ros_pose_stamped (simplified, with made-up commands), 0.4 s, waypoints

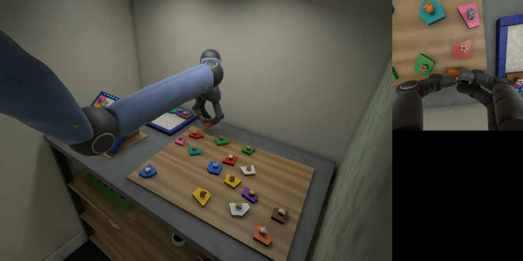R 826 -535 66, 0 -1 -100, 56 83 -1, 4, tips 0 -17 158, 15 11 160, -15 9 159. Base. Camera -20 -671 563, 82 18 -54, 23 -97 2
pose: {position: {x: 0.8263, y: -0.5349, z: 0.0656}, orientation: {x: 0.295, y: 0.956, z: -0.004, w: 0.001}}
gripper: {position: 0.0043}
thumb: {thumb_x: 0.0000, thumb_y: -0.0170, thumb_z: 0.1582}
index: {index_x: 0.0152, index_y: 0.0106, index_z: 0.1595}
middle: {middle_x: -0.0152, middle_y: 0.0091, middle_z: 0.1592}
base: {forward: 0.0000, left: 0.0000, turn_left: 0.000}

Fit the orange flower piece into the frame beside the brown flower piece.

pose: {position: {x: 0.8723, y: -0.4383, z: 0.0642}, orientation: {x: 0.169, y: 0.986, z: -0.002, w: 0.004}}
gripper: {position: 0.0000}
thumb: {thumb_x: 0.0000, thumb_y: -0.0147, thumb_z: 0.1572}
index: {index_x: 0.0152, index_y: 0.0082, index_z: 0.1584}
middle: {middle_x: -0.0152, middle_y: 0.0078, middle_z: 0.1586}
